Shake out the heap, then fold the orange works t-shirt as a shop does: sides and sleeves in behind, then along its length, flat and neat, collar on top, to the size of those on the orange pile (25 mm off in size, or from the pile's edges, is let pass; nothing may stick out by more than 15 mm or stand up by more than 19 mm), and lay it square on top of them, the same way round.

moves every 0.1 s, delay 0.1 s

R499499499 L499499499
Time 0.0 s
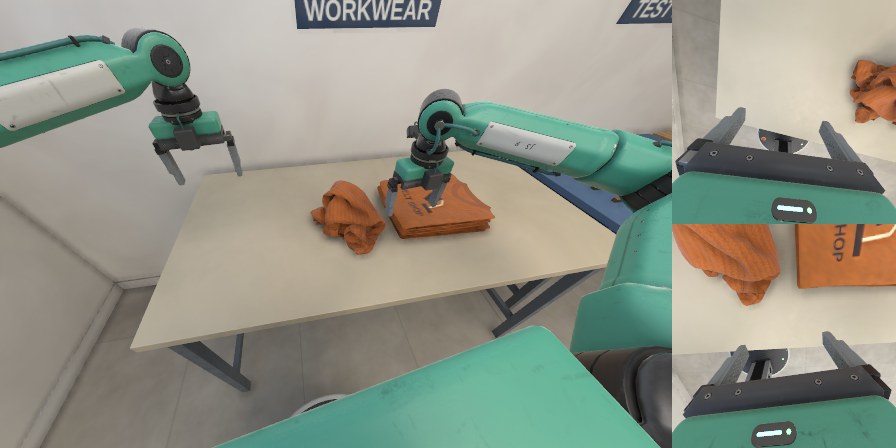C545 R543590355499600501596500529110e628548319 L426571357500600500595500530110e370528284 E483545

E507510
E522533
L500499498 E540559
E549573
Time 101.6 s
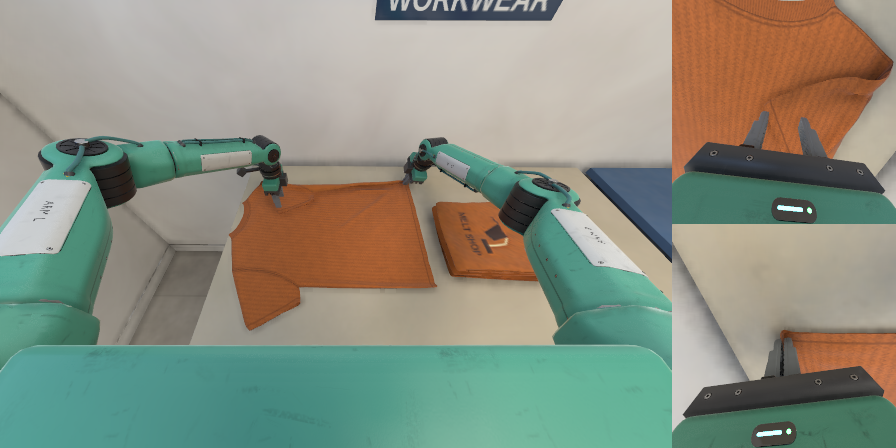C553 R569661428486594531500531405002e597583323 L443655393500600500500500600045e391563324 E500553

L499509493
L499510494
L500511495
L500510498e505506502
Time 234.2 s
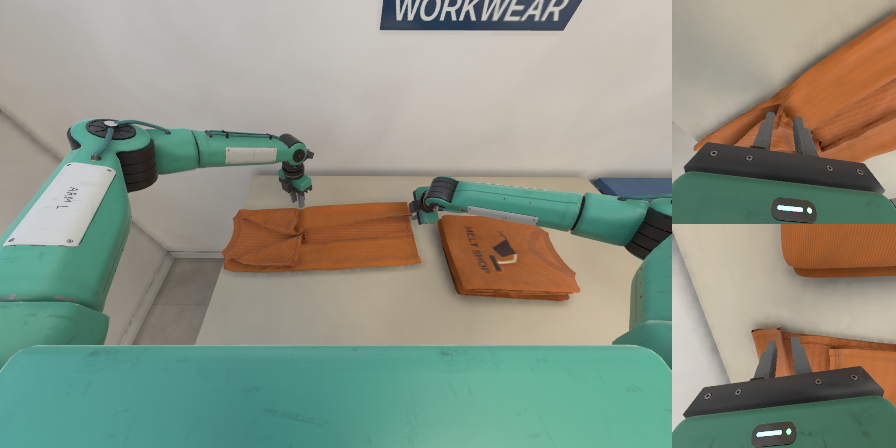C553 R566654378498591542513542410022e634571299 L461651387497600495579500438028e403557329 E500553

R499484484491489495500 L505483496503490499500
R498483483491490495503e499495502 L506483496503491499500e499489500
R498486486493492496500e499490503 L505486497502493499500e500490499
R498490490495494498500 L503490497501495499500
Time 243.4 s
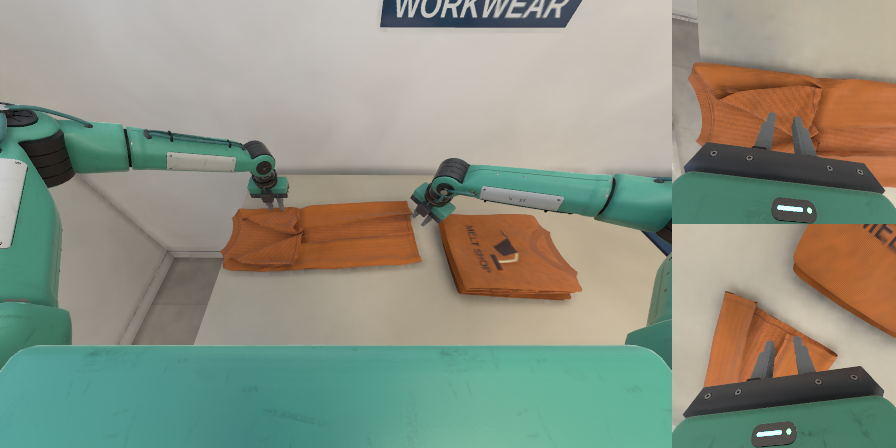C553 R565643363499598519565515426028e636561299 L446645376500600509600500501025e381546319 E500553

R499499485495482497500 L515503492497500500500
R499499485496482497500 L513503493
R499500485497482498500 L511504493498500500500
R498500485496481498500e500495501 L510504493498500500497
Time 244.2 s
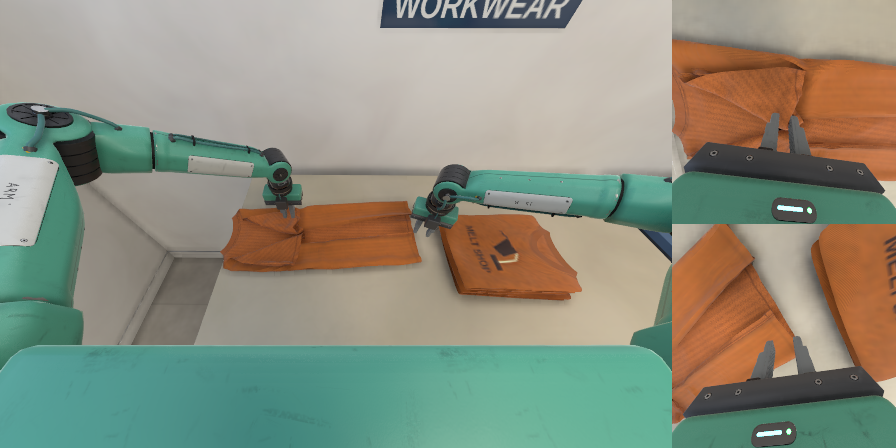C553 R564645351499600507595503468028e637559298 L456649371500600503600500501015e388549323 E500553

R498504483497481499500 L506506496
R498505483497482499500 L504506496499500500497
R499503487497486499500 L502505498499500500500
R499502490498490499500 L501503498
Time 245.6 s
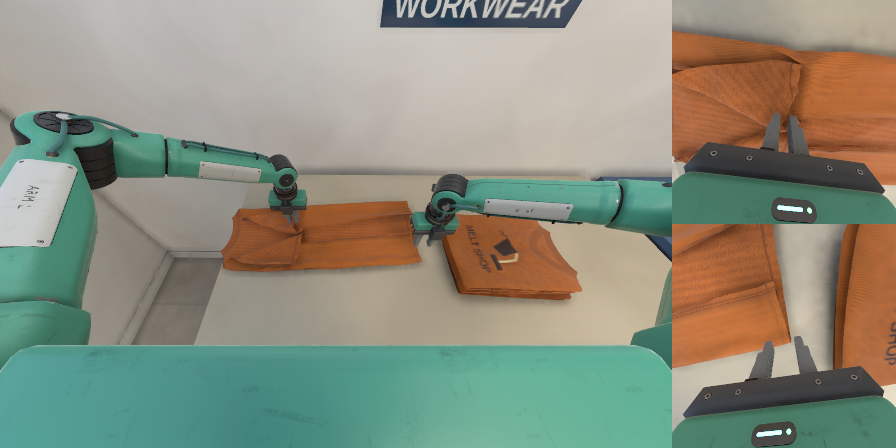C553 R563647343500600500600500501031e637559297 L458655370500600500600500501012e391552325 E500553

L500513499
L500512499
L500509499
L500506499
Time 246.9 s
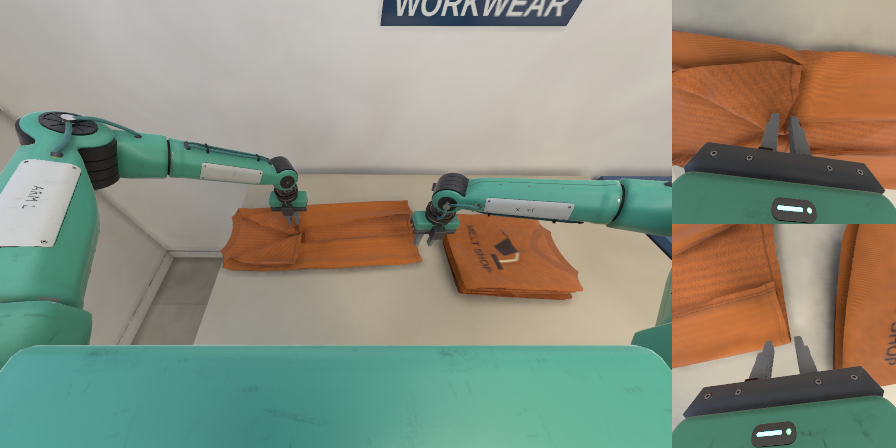C553 R563647343500600500600500501031e637559297 L459654370500600500600500501015e392552325 E500553

L529482517500500500503e528496511
L534489520e535501513
L535493522500500500503e539505513
L534497523
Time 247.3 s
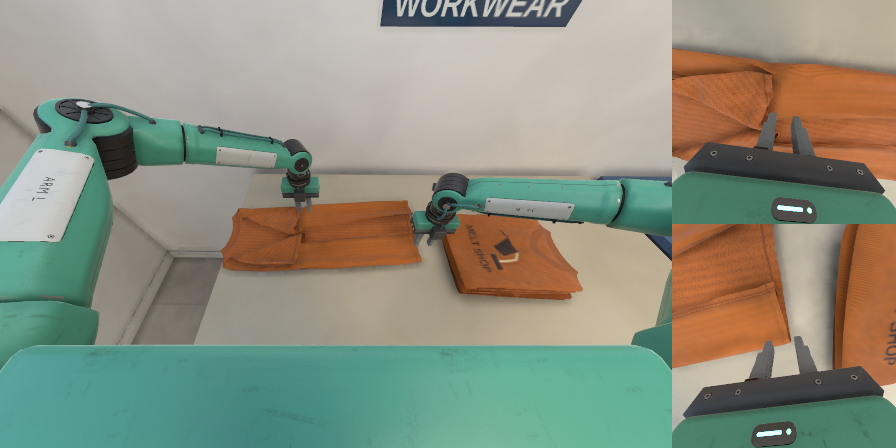C553 R563647343500600500600500501031e637559297 L470647377500600500600500501022e402550329 E500553

L533498524
L532498525
L532499526500500499504
L531499526
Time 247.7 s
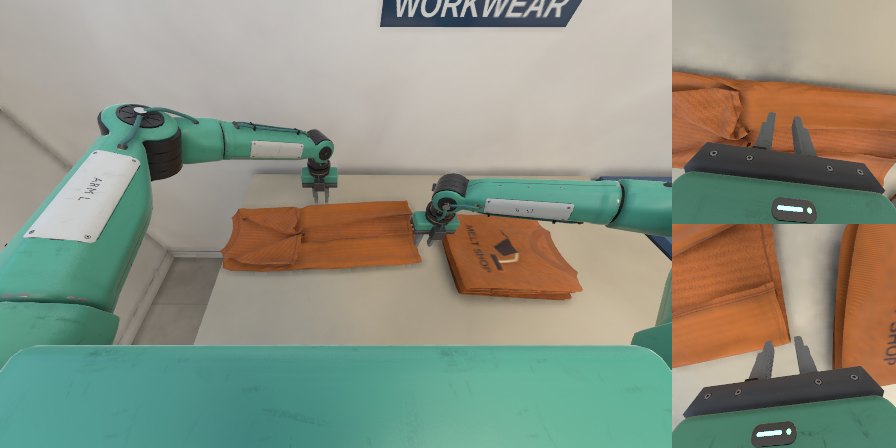C553 R563647343500600500600500501031e637559297 L484646387500600500600500501025e418554333 E500553

L529499526501500500500
L523499521
L517499514e534509499
L508499507
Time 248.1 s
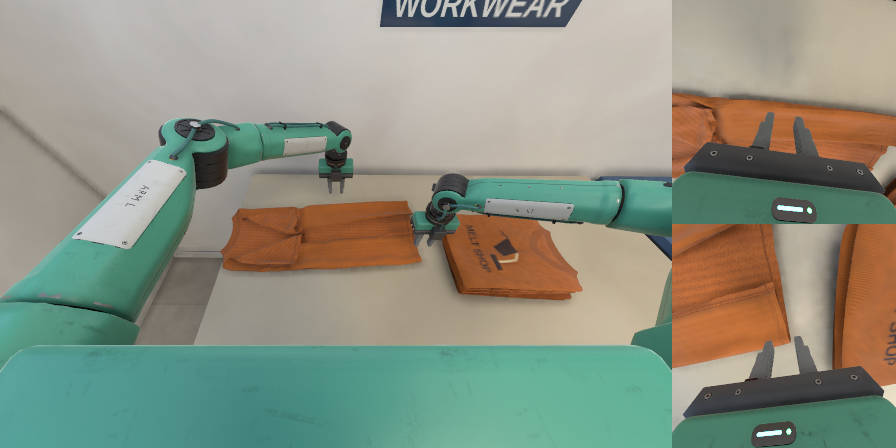C553 R563647343500600500600500501031e637559297 L496646398500600499600500501029e435561334 E500553

hold
hold
hold
hold
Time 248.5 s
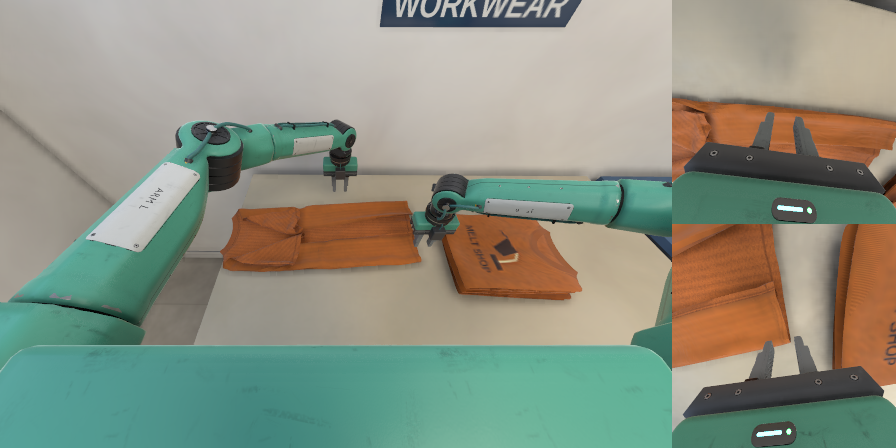C553 R563647343500600500600500501031e637559297 L498646400500600500600500501029e439561334 E500553

hold
R499499499
R498499499 B500499500
R497499499 B500498500
R496499500 B500497500
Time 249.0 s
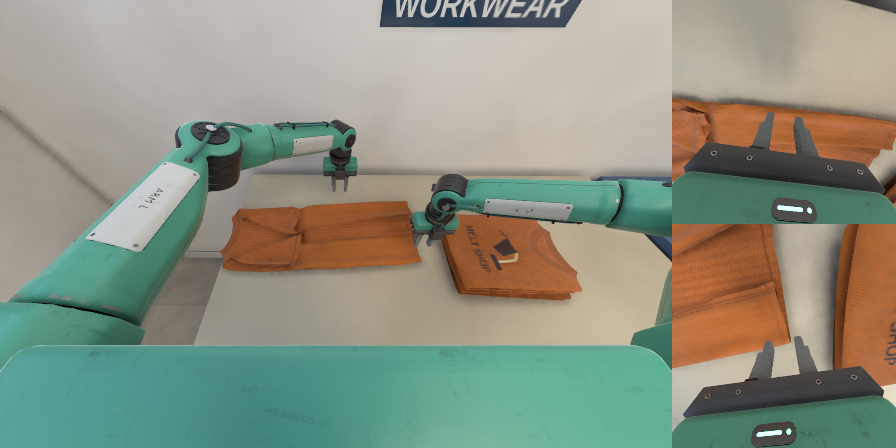C553 R563647343500600500600500501031e637559297 L498646400500600500600500501029e439561334 E500553

R495499500 B500496500
R494499499 B499495500
R494499499 B499494500
R493499499 L499498498 B499493500
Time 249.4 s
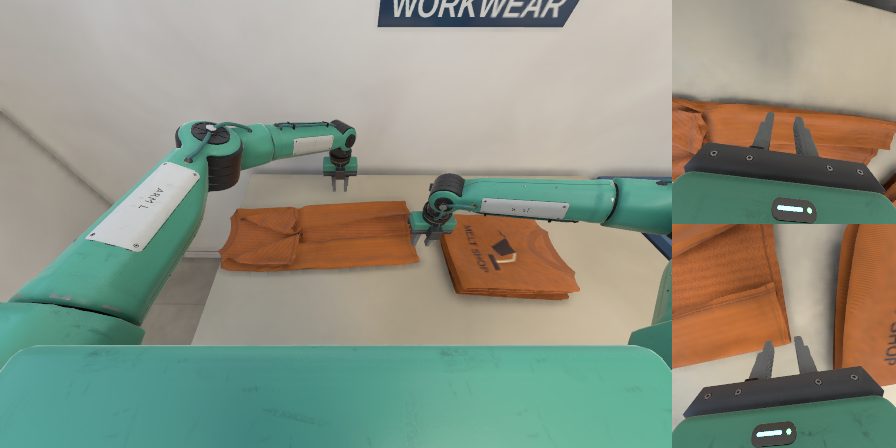C553 R561647343500600500600500501031e636559298 L498647400500600500600500501029e439561334 E500553

R491499500 B500492500
R490499500 B500491500
R490499500 B500490500
R489499500 B499490500
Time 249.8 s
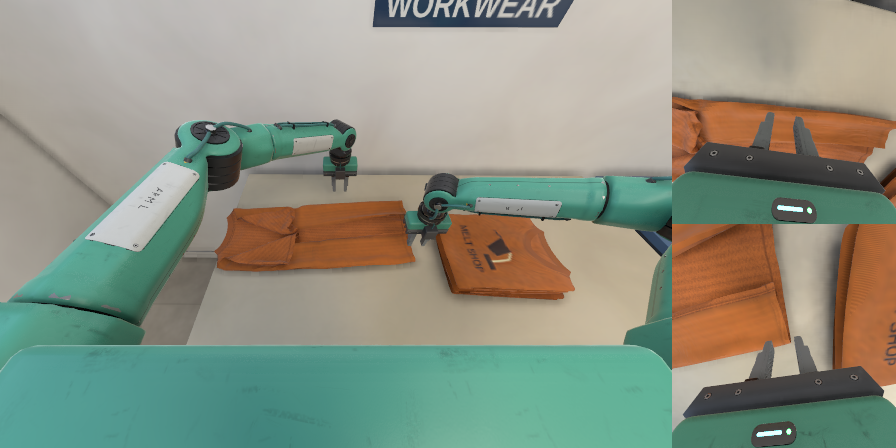C553 R558647343500600500600500501031e634560300 L498646400500600500600500501029e439561334 E500553

R489499499 B499489500
R487499499 B499488500
R487499500 B499487500
R487499501 B499487500
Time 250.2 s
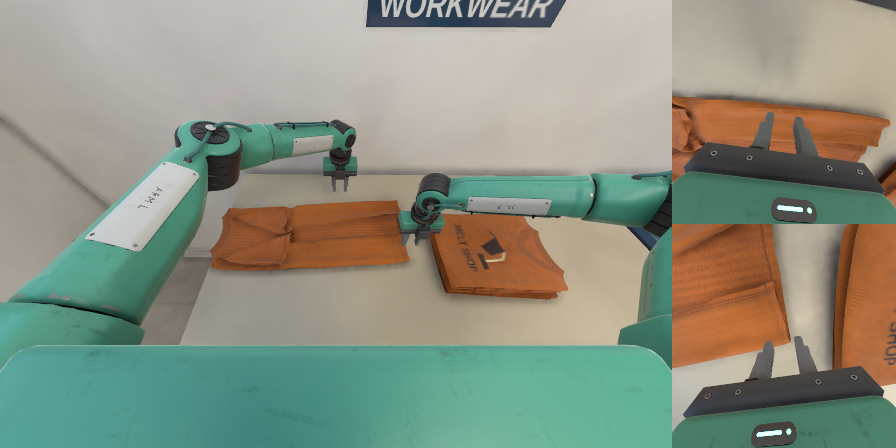C553 R553647344500600500600500501031e631561304 L498646400500600500600500501029e439561334 E500553

R485498500 B499486500
R484499499 B499485500
R484499500 B499485500
R484499500 B499484501
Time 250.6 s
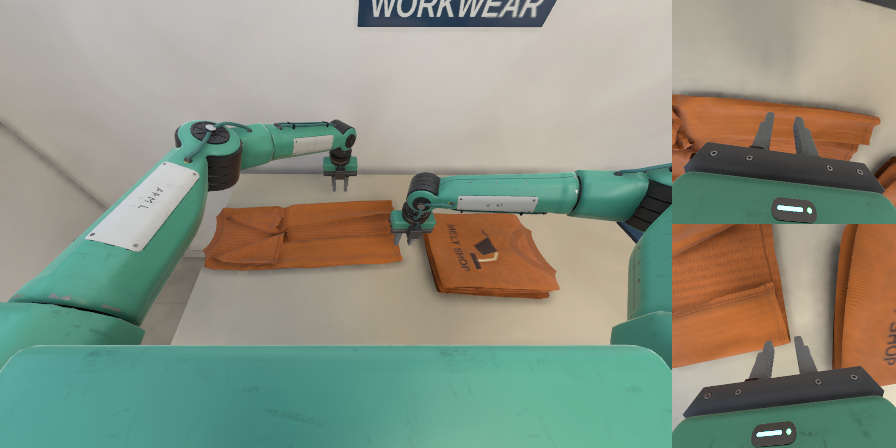C553 R547647344500600500600500501031e627561307 L499646400500600500600500501029e438561334 E500553

R484499500e488499511 B499484501
R483499500 B499483500
R483499501 B499483500
R482499500 B498483500
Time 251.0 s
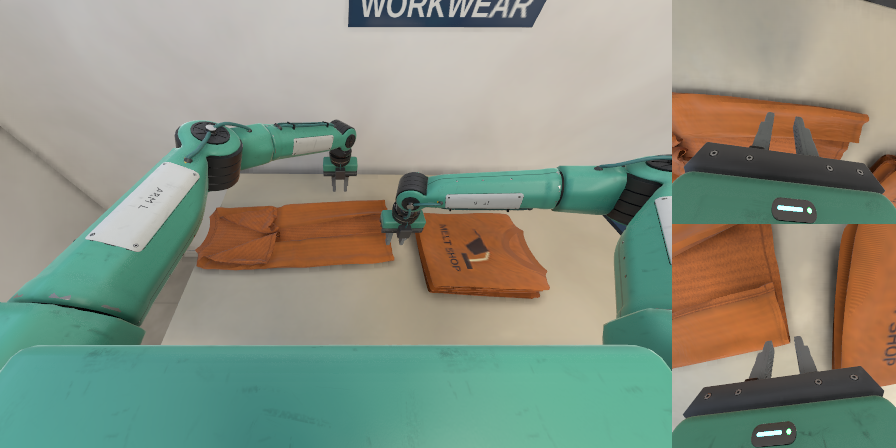C553 R541647344500600500600500501031e622561311 L499646400500600500600500501029e438561334 E500553

R482499500 B498482500
R482499500 B499482500
R481499500 B499482500
R482499501 B499482500
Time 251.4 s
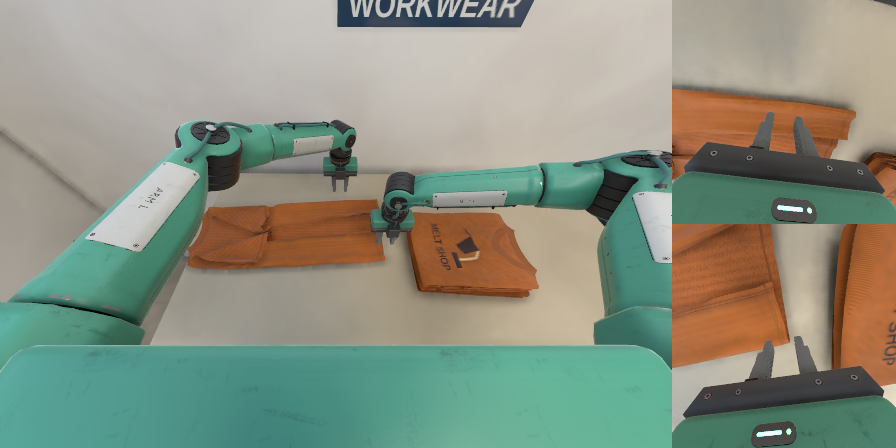C553 R533647345500600500600500501031e616562316 L499646400500600500600500501029e438561334 E500553

R481499500 B499482500
R482498500 B499482500
R482499500 B498482500
R482499500 B498482500
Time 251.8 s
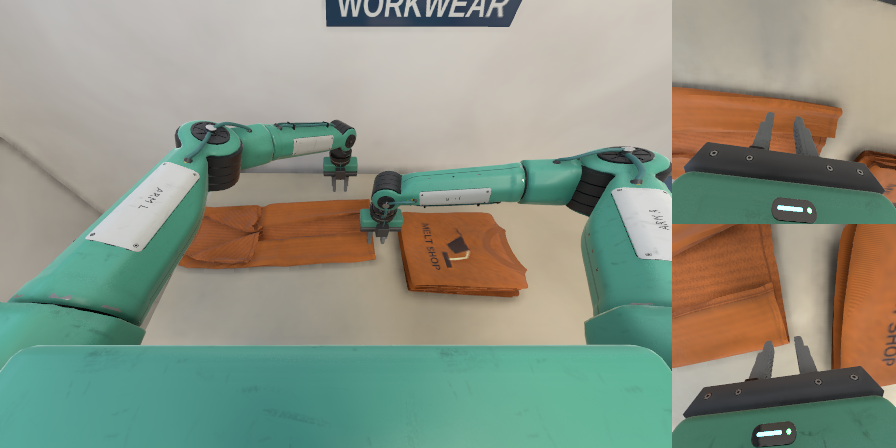C553 R526647345500600500600500501031e610563319 L499646400500600500600500501029e438561334 E500553

R482499500 B499482501
R483499500 B499483500
R482499501 B499483500
R483500500 B499483500
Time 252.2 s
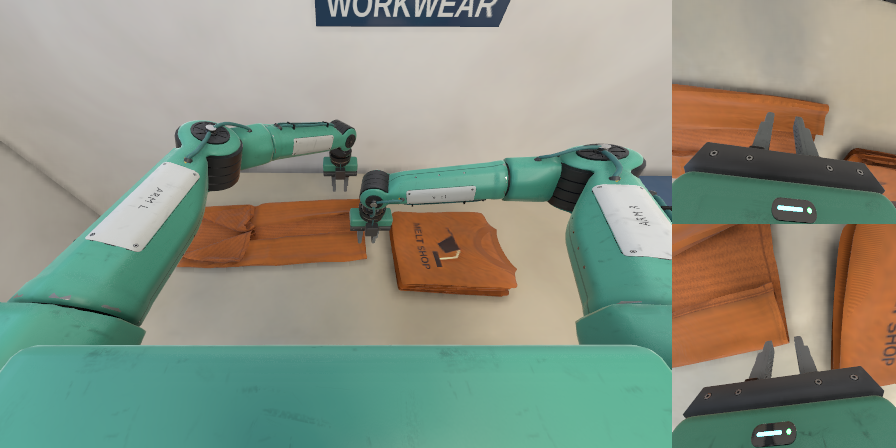C553 R519647346500600500600500501031e604564323 L499646400500600500600500501029e438561334 E500553

R484499500 B499484500
R484499500e485500507 B499484500
R485499500e484499507 B499485500
R485499500 B499485501
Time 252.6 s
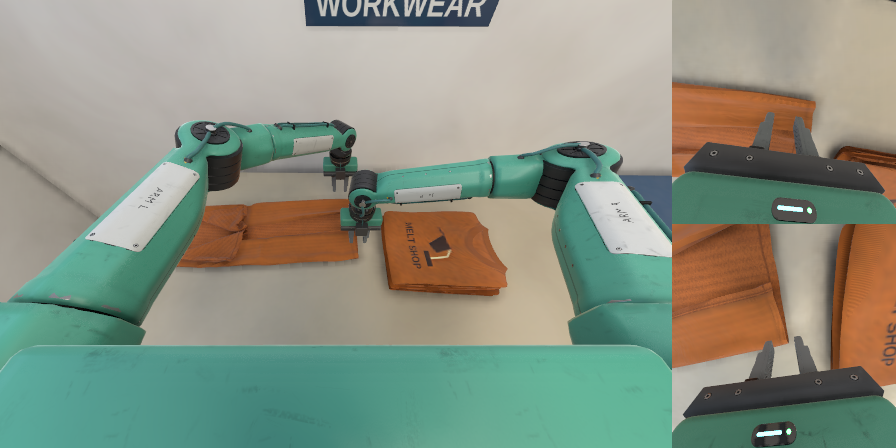C553 R513647346500600500600500501031e599565326 L499646400500600500600500501029e438561334 E500553

R486499500 B499486500
R486499500 B499486500
R488499500 B499487500
R488499500 B499488500
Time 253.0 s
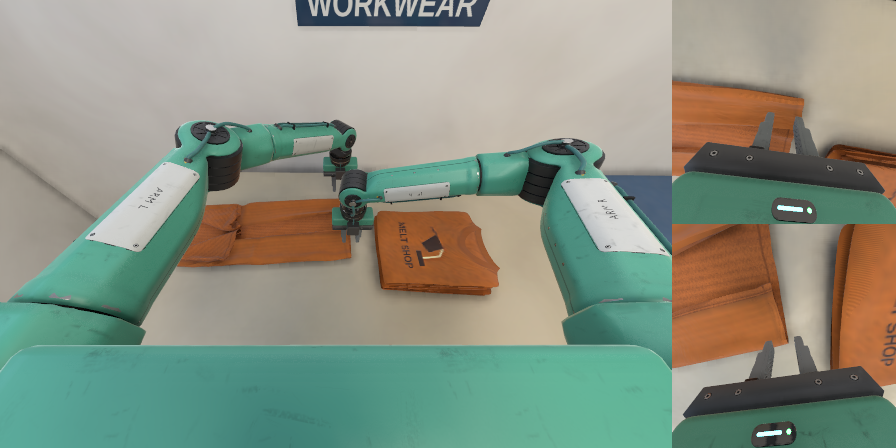C553 R507648347500600500600500501031e594565328 L499646400500600500600500501029e439561334 E500553

R488499499 B499489500
R489499500 B499490500
R490499500 B499491500
R491499500 B500492500
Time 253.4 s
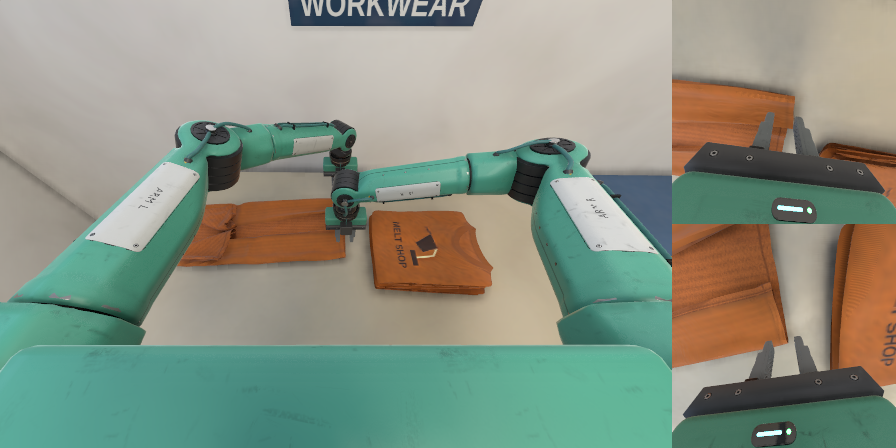C553 R503647347500600500600500501031e590566329 L499646400500600500600500501029e439561334 E500553

R492499499 B500492500
R493499499 B500493500
R494499499 B499494500
R495499499 B499495500
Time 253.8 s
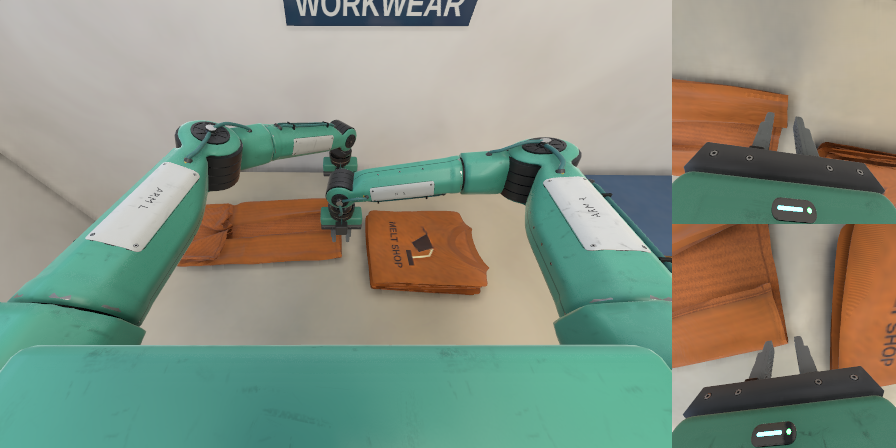C553 R500647347500600500600500501031e587566330 L499647400500600500600500501029e439561334 E500553

R496499499 B499496500
R497499500 B500497500
R498499500
hold
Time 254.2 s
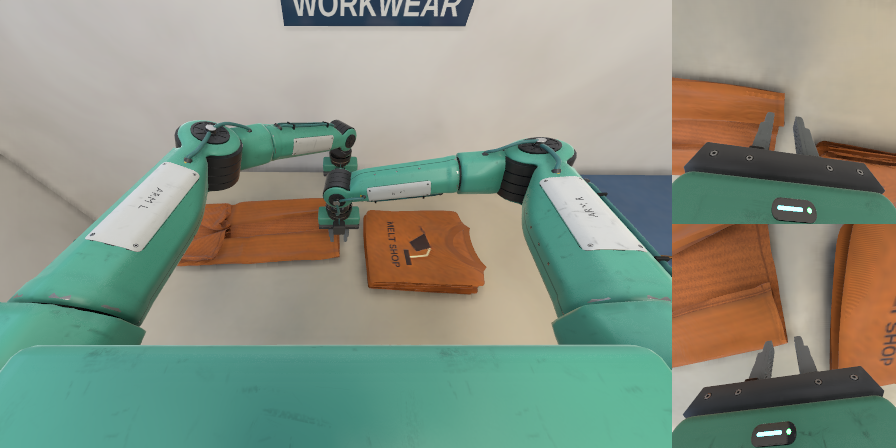C553 R498647348500600500600500501031e586566330 L499646400500600500600500501029e439561334 E500553

hold
R499499498
hold
hold
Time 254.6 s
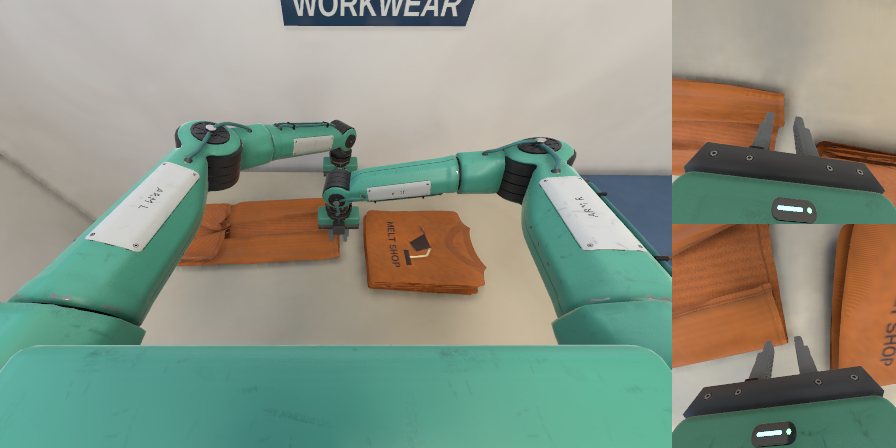C553 R498647347500600500600500501031e586566330 L499646400500600500600500501029e439561334 E500553

hold
R499505499 L498506498500500500503
R499512498500500500503 L497513497500500500504
R498520497 L496521497
R498524497 L496525497
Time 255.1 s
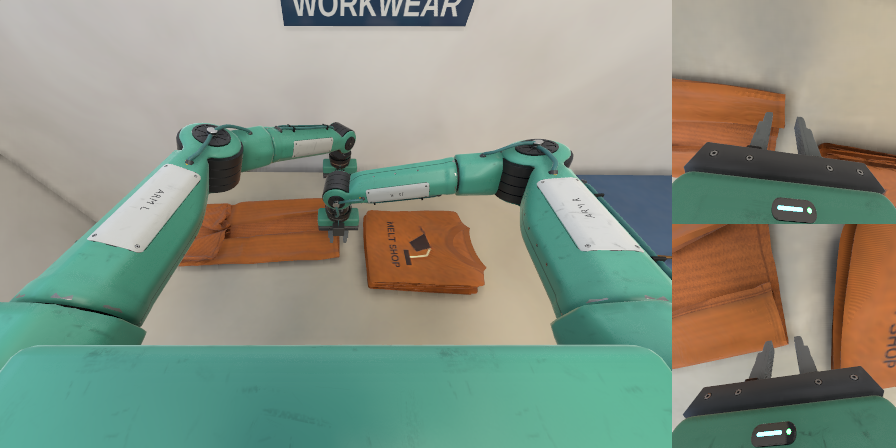C553 R498650347500600500600500501034e585568330 L498649400500600500600500501033e439563334 E500553

R498521497 L496522497
R499514498 L497515497
R499506498 L498506498
R500501499
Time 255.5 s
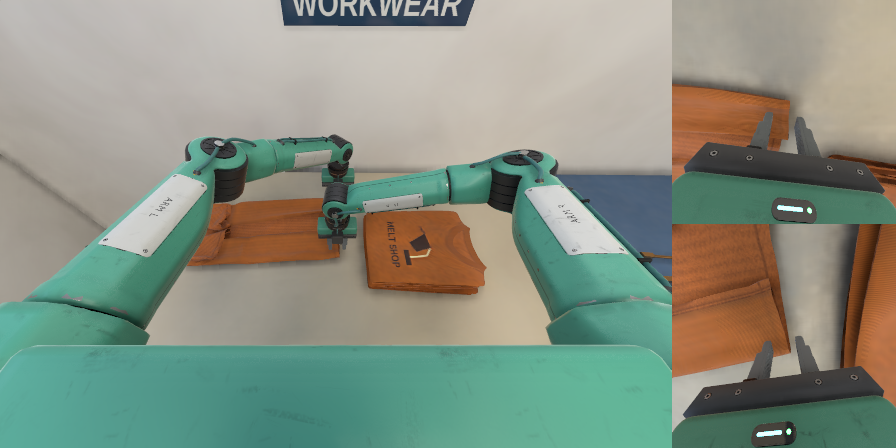C553 R497658346500600500600500501034e583573330 L497658399500600500600500501033e440569333 E500553

hold
hold
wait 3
R499499500
hold
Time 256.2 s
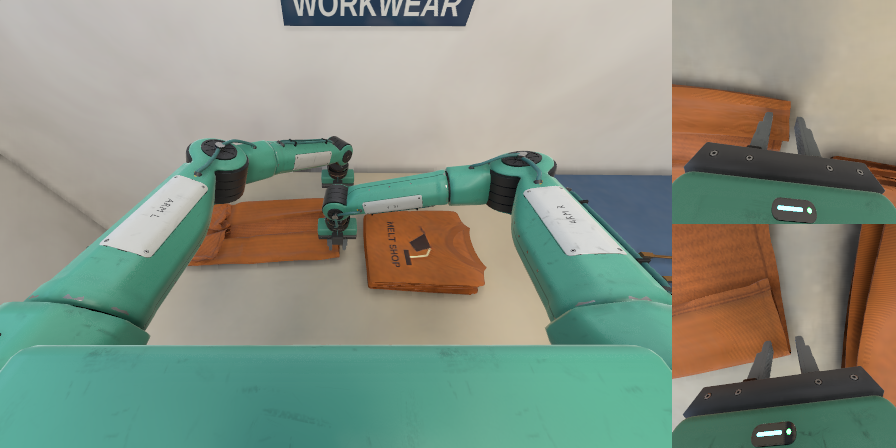C553 R497659346500600500600500501034e583573330 L497659399500600500600500501033e440569333 E500553

hold
hold
R500501499 L500501499
R500504499 L500504499
R500507499 L500507498
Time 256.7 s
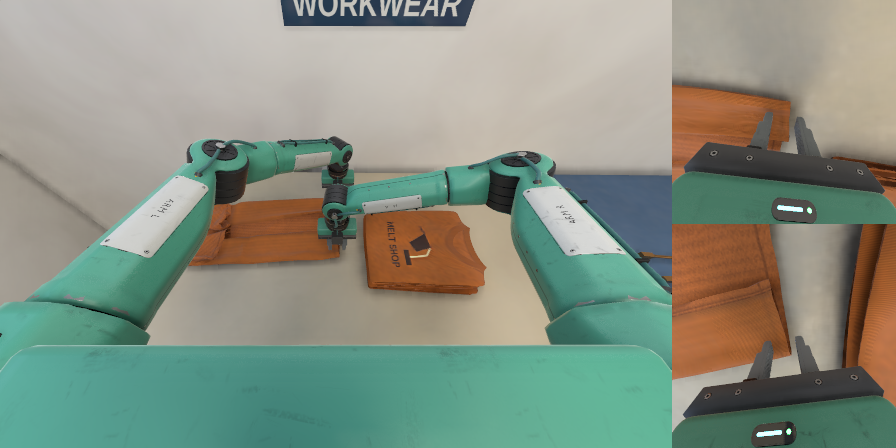C553 R497659347500600500600500501034e583573330 L497659399500600500600500501033e440569333 E500553

R500508499 L499508499
R500508498 L499508499
R500508498 L500508498
R499506499 L500507498
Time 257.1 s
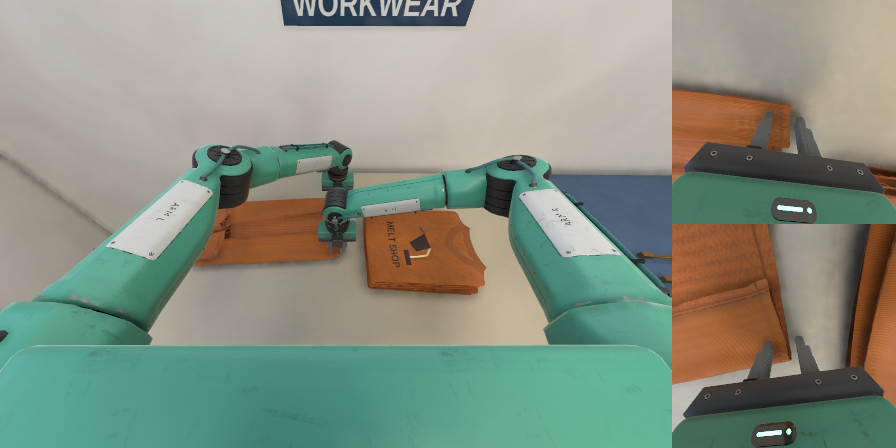C553 R497663346500600500600500501034e583575330 L497663399500600500600500501033e441572333 E500553

R499504500 L500504498
L499501499
R500502499
hold
L500500499
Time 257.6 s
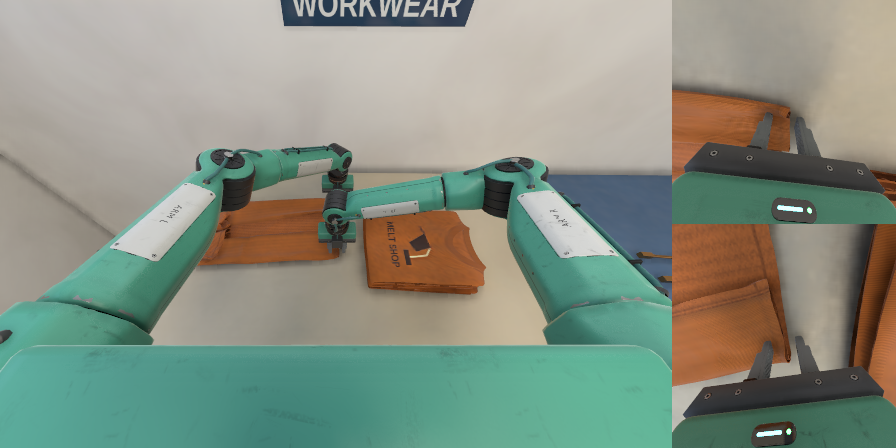C553 R497664347499600500600501501034e582576330 L497665399500600500600500501033e442574333 E500553

R500502499500500500497 L500500499500500500497
R499502499500500502500 L499501499500500503500
R499502499500500506492 L497501499500500506494
R498502499500500506500 L497500498500500506500e515500498
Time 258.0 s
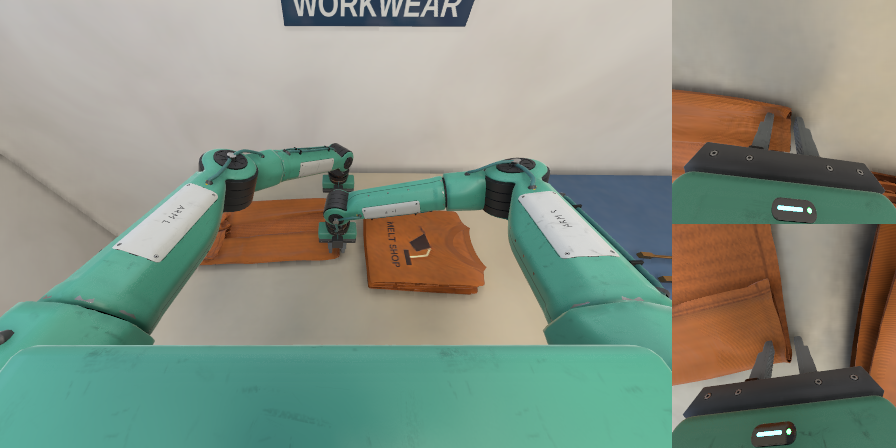C553 R497664347497600500600503501024e583576330 L497665399497600500600503501024e443574332 E500553

R498501499500500503493 L497500498500500503493
R496501499 L495500499
R495502499500500499493 L494500499500500500493
R495501498 L494500499
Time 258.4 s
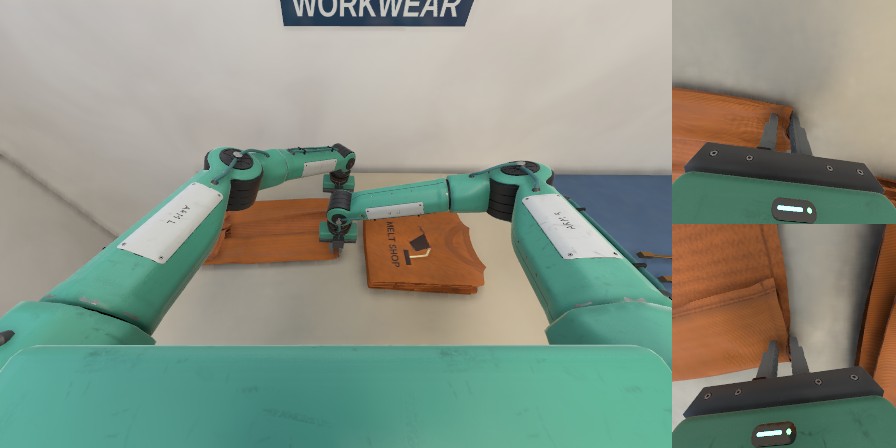C553 R496664347492600500600508501011e585577329 L495665399493600500600507501011e445573332 E500553

R496501498500500500497 L495500499500500500497
R496502499 L496500499
R496502499 L496500499
hold
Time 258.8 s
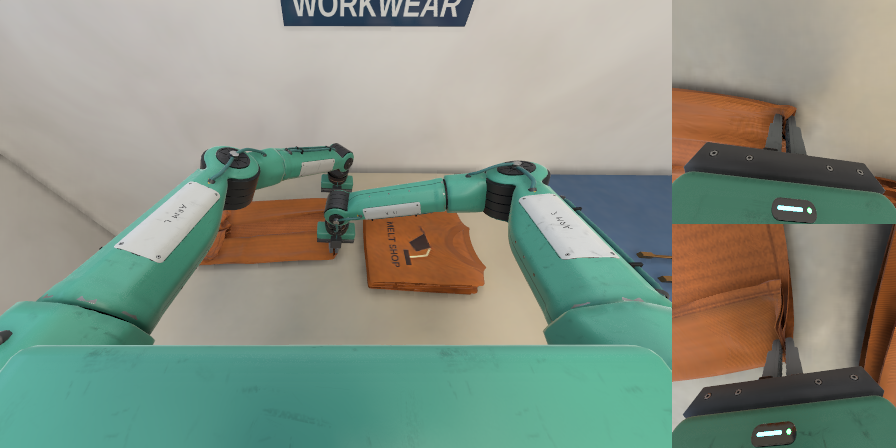C553 R494664347492600500600508501007e584577329 L494665399493600500600507501007e444573333 E500553

hold
L498500499500500499495
hold
hold
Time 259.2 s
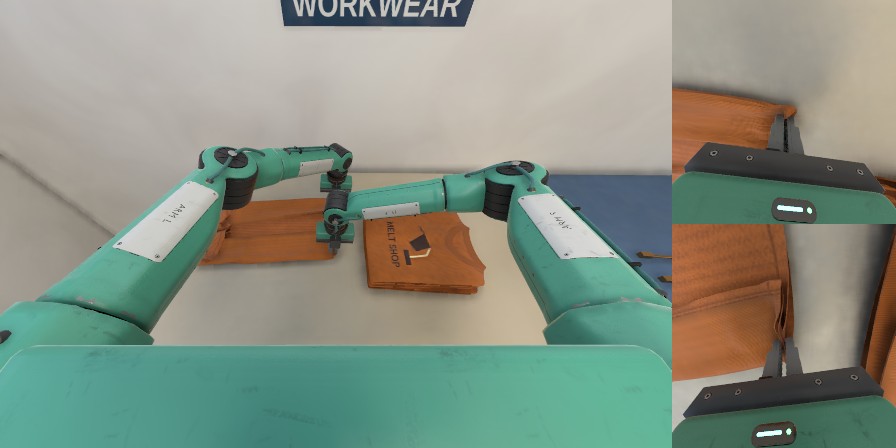C553 R494664347492600500600508501007e583578329 L493665399493600500600507501003e443573333 E500553

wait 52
R499499499 L499497499
R499496499 L499494499
R499492499500500500495 L499490499
R500489499 L499488498
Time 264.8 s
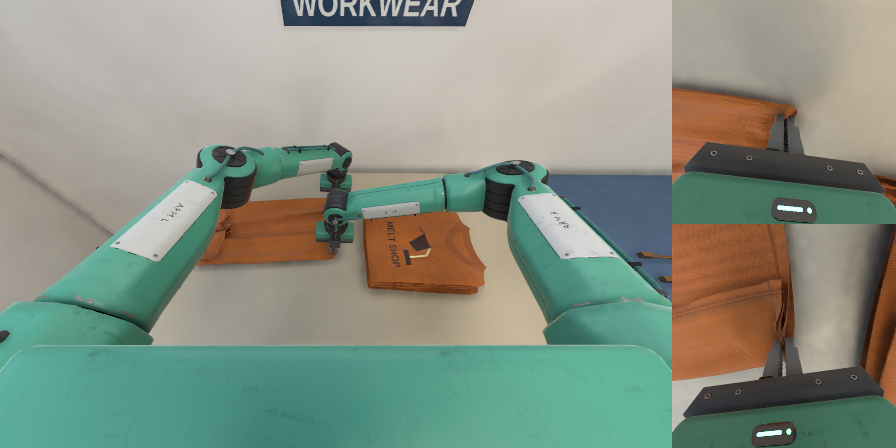C553 R494663347493600500600507501006e583577329 L493664399493600500600507501003e442572333 E500553

R501490498 L500488498
R501492498 L500491498
L500495498
hold
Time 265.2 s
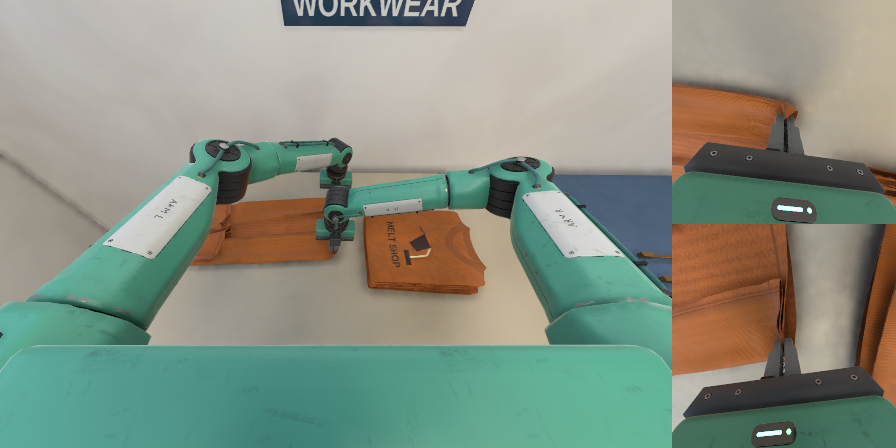C553 R494660346492600500600508501003e584575329 L493660399493600500600507501003e441569333 E500553

hold
L499505499
L500509499
L500508498
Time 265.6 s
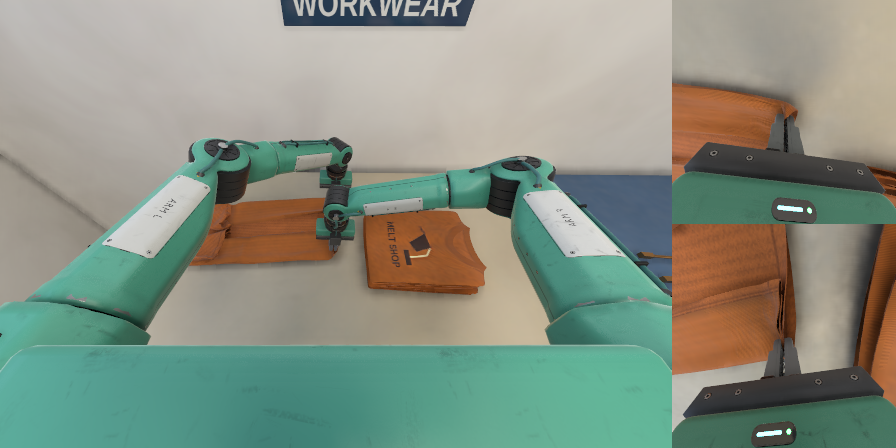C553 R494660346492600500600508501003e584575329 L493660399493600500600507501003e441570333 E500553

hold
hold
hold
hold
L501498499500500500511
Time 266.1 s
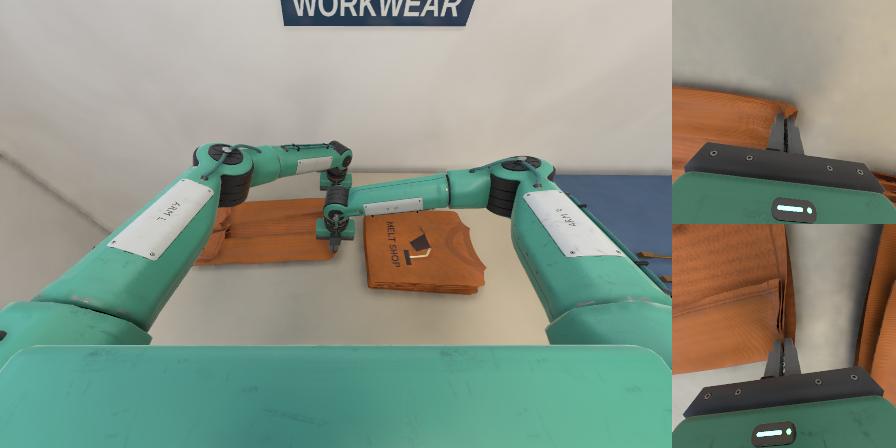C553 R494660346492600500600508501003e584575329 L493663399493600500600507501003e442571333 E500553

L504498499500500500523
L506498499
L506499498500500500533
L506499498
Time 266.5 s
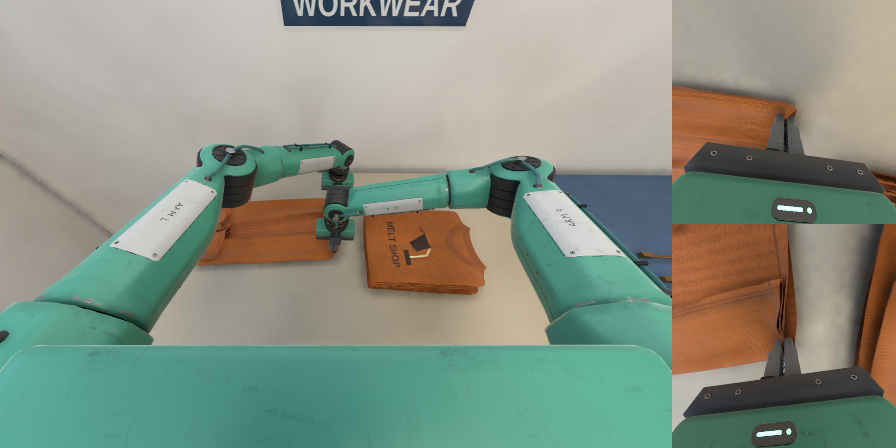C553 R494660346492600500600508501003e584575329 L495662399493600500600507501003e443571333 E500553

L506499499
hold
hold
hold
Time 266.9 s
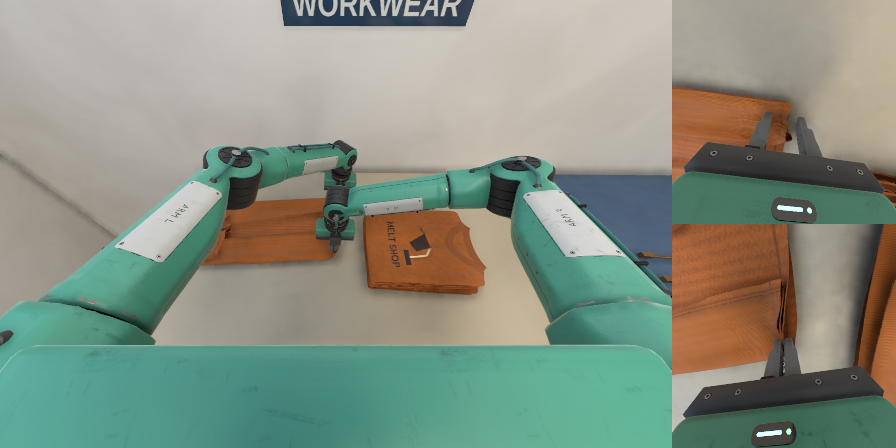C553 R494660346492600500600508501003e584575329 L497662399493600499600507501036e446572332 E500553

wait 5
L499498498
hold
hold
L500499498
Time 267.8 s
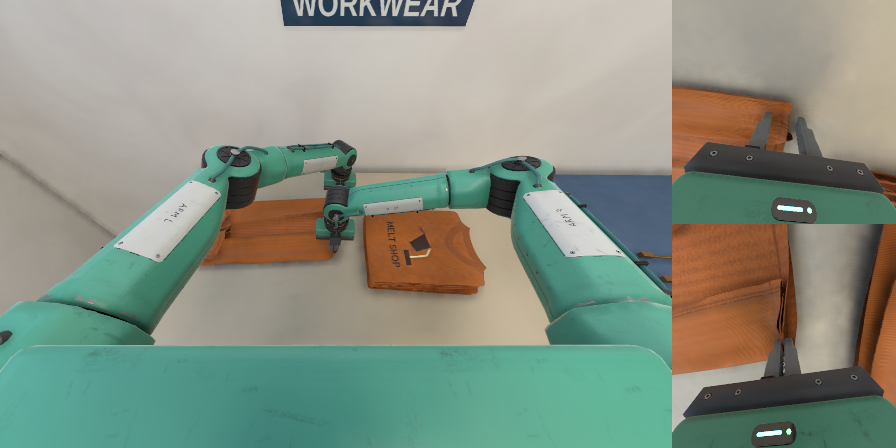C553 R494660346492600500600508501003e584575329 L497662399493600500600507501036e445572332 E500553

hold
L500497498
L499493498
L499489500501500501500e505493501
L499487503501500502500
L500487505500500502503
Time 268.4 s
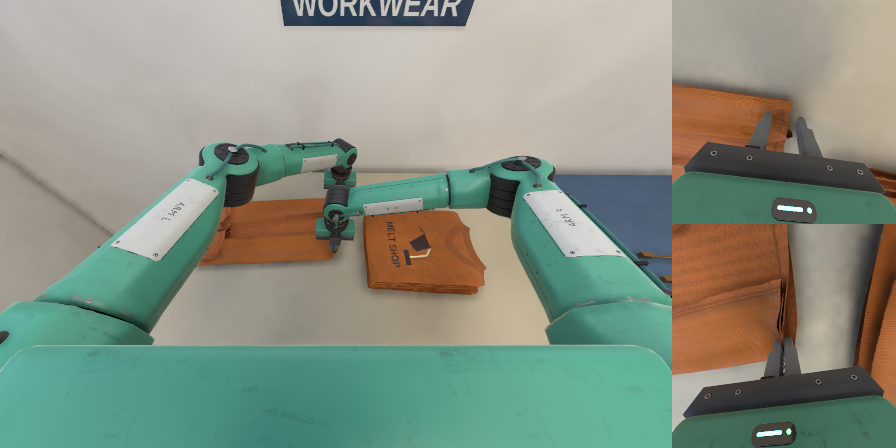C553 R494660346492600500600508501003e584575329 L497660399493600500600507501036e445570333 E500553

L499492506500500502500
L498496504500500502500
hold
hold
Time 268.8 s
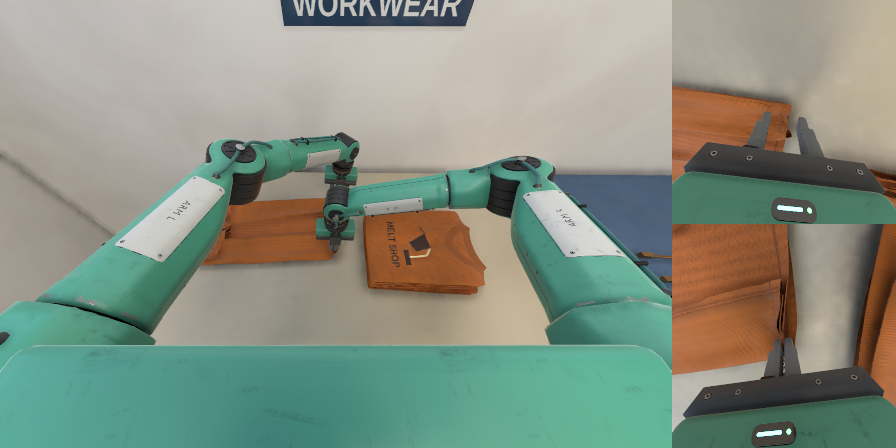C553 R494660346492600500600508501003e584575329 L497657402490599500599510501039e449569332 E500553

R499499499
hold
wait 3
L500502499
L500505499
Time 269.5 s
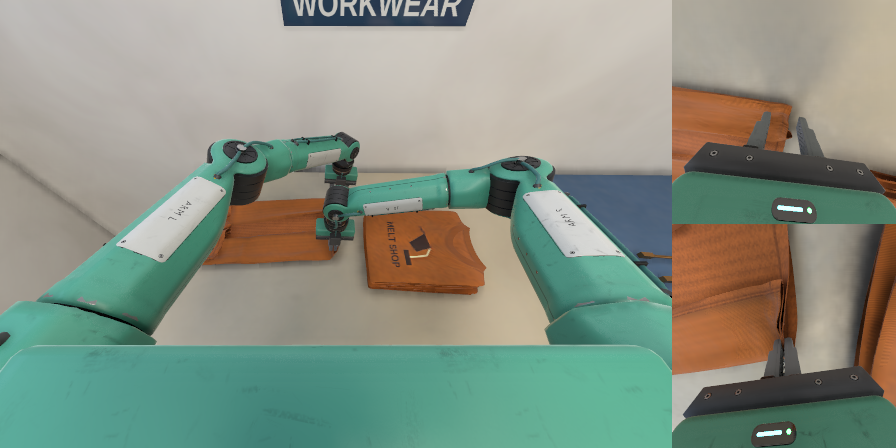C553 R494660346492600500600508501003e584575329 L496657402490599500599510501039e449569332 E500553

L500508499500500501500
L499509500
L500511499500500501500
L499511499500500501500
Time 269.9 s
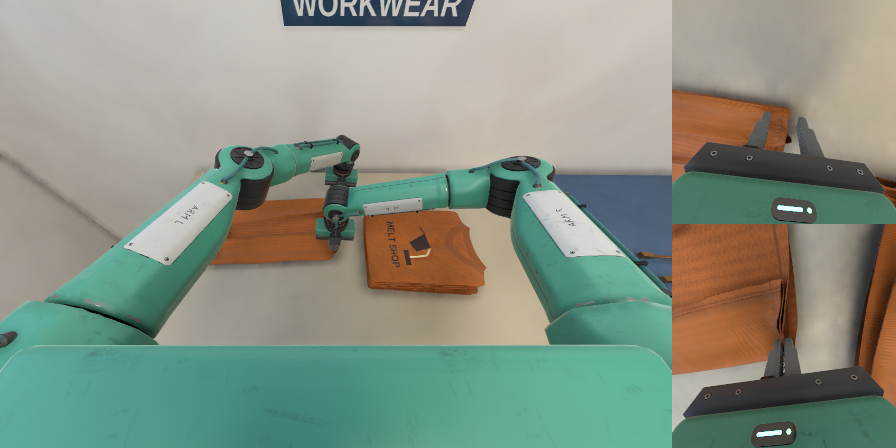C553 R494660346492600500600508501003e584575329 L497660402489599500599511501039e452572331 E500553

L499508499
L499505498
L499501499
L499500498
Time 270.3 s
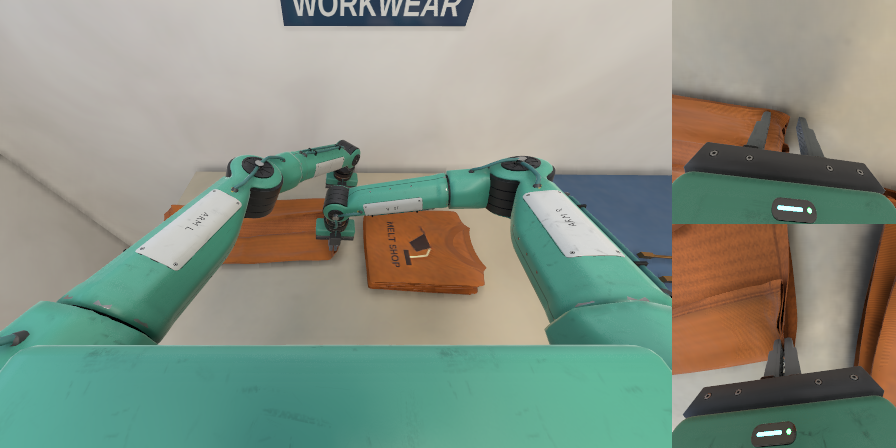C553 R494660346492600500600508501003e584575329 L497664403488599500599512501039e455576330 E500553

L499499498
hold
L499498498500500500493
L498499497500500501500
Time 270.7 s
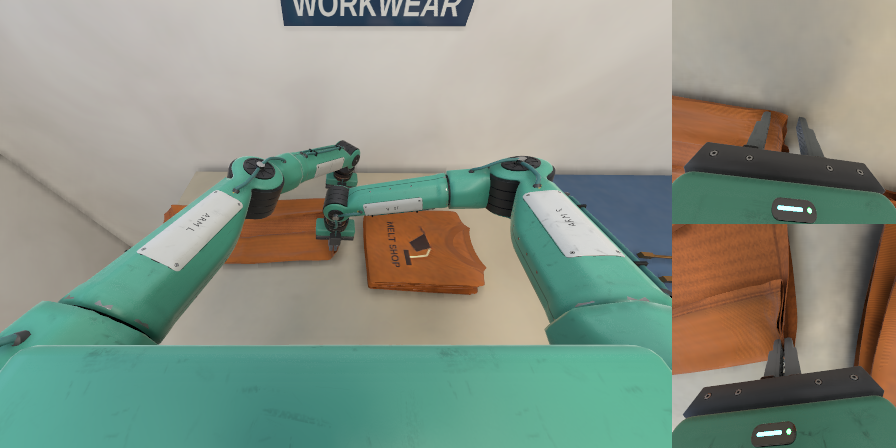C553 R494660346492600500600508501003e584575329 L496665403488599500599512501039e456576330 E500553

L497499498500500502492
L496499498501500503500
L496498498501500504495
L495498498500500504500
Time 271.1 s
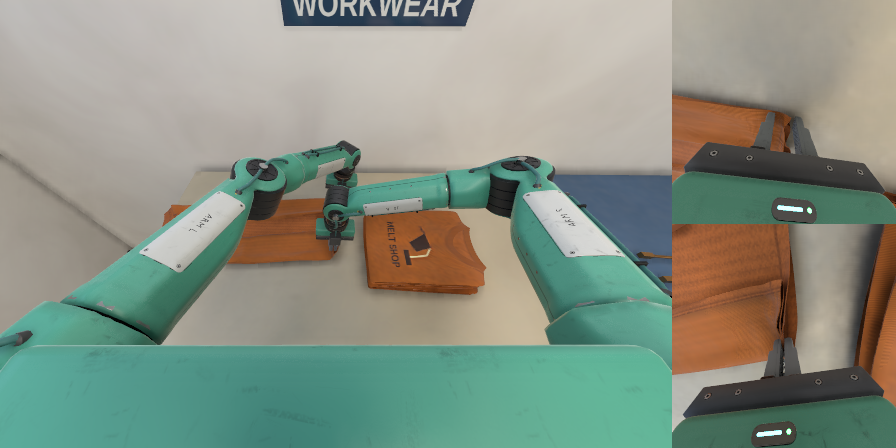C553 R494660346492600500600508501003e584575329 L496665403485599500599515501027e457577329 E500553

L496498497500500504494
L496499497500500505500
L496499498500500506500
L497499497
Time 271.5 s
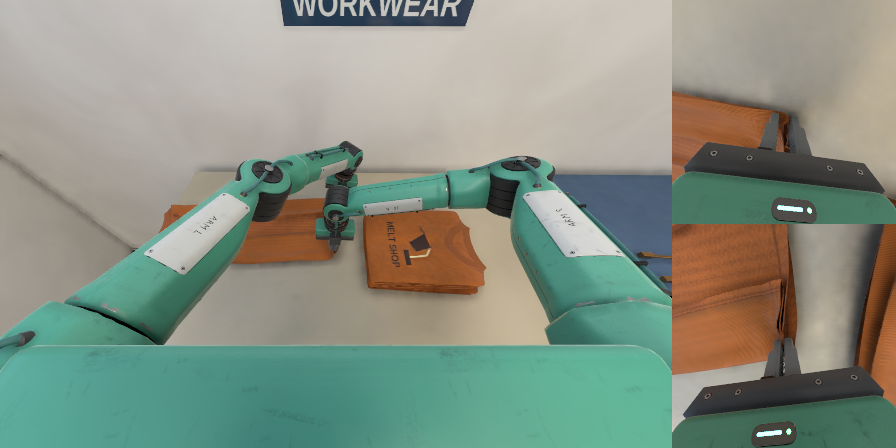C553 R494660346492600500600508501003e584575329 L494665403479598500598521501016e460578328 E500553

hold
hold
hold
hold
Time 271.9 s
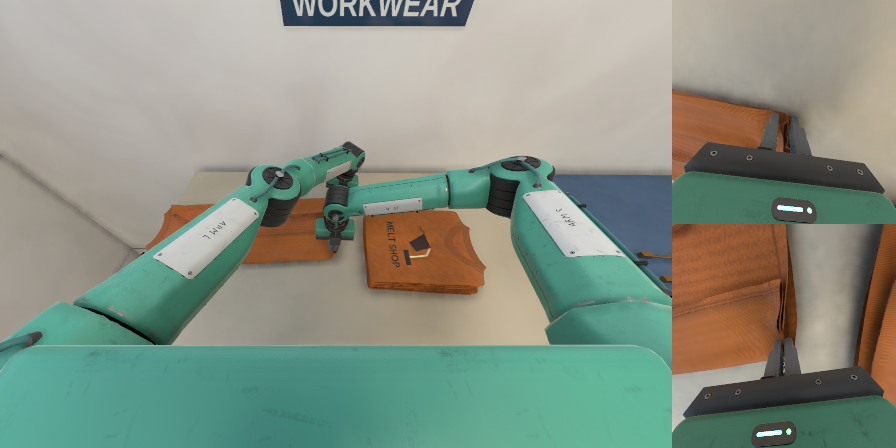C553 R494660347492600500600508501003e584575329 L494665403476597499597524501016e464579327 E500553

hold
L498500497
L498501497500500500495
L497501497
L496501497500500500495
